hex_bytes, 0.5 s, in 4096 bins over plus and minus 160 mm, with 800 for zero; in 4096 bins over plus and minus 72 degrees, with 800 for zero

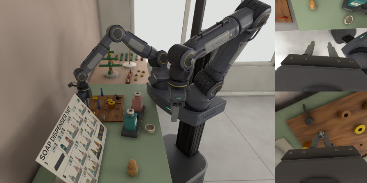R -329 626 882, 0 100 0, 21 0 98, 18. L 136 391 503, 0 100 0, 11 0 99, 46. Base. Camera 672, 0 50 86, 100 0 0

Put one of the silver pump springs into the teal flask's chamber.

5267084A0800800800EA2800800800800800800957800800800
